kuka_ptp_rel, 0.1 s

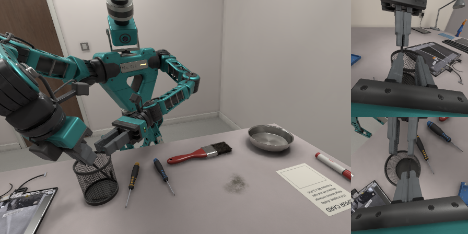R joints -54 129 36 61 -37 95 -121, 466 -411 136, -21 39 -90, 89 45 -2, 5. L joints 73 -14 -93 67 -27 -4 -78, 431 -356 120, 21 -97 -8, -98 -21 0, 27. Torso joints 140. Camera 846 -504 369, -64 65 -41, 73 68 -7

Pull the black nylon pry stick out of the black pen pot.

R: PTP_REL {A1 0.29, A2 -0.18, A3 -0.07, A4 0.27, A5 -0.10, A6 0.05, A7 0.10}
R: GRIP(0.0)
